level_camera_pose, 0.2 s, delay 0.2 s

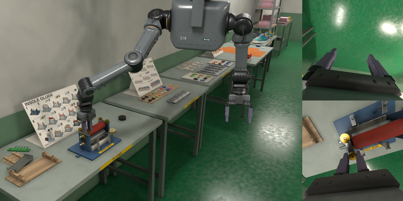R -345 752 1361, 0 100 0, 66 0 75, 24. L 434 581 1180, -2 94 -35, 95 -9 -30, 94. Base. Camera 908, 1 38 92, 100 -2 0
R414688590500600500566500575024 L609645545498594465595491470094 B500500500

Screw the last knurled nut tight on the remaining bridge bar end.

R414688590500600500567500574036
